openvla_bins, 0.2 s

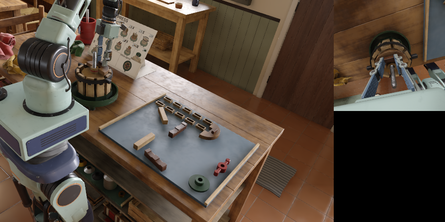R -309 -243 1389, -26 86 44, 76 46 -45, 33. Base. Camera 830, 15 -81 -56

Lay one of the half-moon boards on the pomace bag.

128 129 129 128 128 128 0 128 128 128
